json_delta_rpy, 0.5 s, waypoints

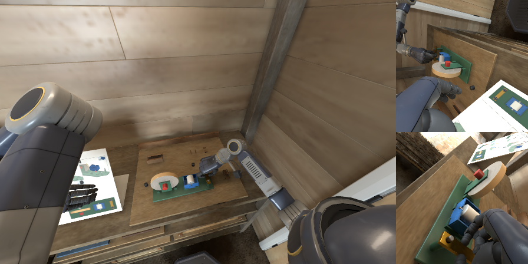R 449 -143 899, 9 5 -99, 5 100 5, 6, tips 17 32 106, 18 61 108, 6 45 63, -10 43 56, -22 41 51. L 397 345 1055, 63 5 -78, 22 95 24, 96, tips 15 12 123, 21 -106 124, 4 -106 125, -13 -107 122, -28 -104 102. Base. Camera 115 -20 1513, 73 -18 -66, -23 -97 0

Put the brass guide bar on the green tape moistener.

{"right": {"position": {"x": 0.1, "y": 0.1, "z": 0.3}, "rotation": {"roll": -0.5, "pitch": 0.1, "yaw": 0.6}, "grip": 0.08, "thumb": {"thumb_x": 0.0, "thumb_y": -2.0, "thumb_z": 0.5}, "index": {"index_x": 0.0, "index_y": 2.1, "index_z": 0.1}, "middle": {"middle_x": 0.0, "middle_y": 0.0, "middle_z": -0.1}, "ring": {"ring_x": -0.1, "ring_y": 0.2, "ring_z": -0.4}, "little": {"little_x": 0.7, "little_y": -0.9, "little_z": 0.9}}, "left": {"position": {"x": 0.0, "y": 0.9, "z": -0.2}}, "base": {"forward": 0.2, "left": 0.1, "turn_left": 0.0}}
